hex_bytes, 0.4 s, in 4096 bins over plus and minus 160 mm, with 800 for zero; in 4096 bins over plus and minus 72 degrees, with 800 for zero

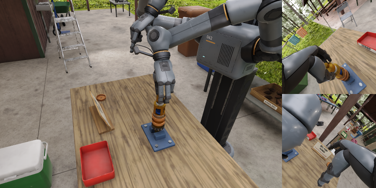R 4 286 776, 0 100 0, -84 0 -54, 71, tips 17 -13 122, 29 105 124, 6 44 75, -13 40 67. L 76 400 549, 0 100 0, -23 0 97, 39, tips 16 -20 123, 26 -74 124, 6 -75 125, -13 -41 61. Base. Camera 625, 0 58 82, 100 -1 0

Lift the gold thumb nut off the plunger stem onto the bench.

8008008008008008004398008008008008008008008008008008008007F280B80980180CCFE96C80080080080080080080080E80180480C844800800800
